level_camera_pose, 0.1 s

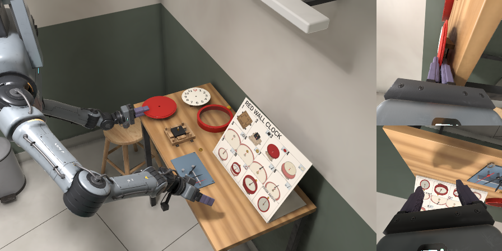R 51 1172 886, 68 71 19, -57 35 74, 80. L -212 1252 1483, 91 0 41, 0 100 0, 8. Base. Camera 1279, 0 68 74, 100 0 0
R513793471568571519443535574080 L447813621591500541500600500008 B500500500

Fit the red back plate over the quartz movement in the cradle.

L448809619592500539500600500000
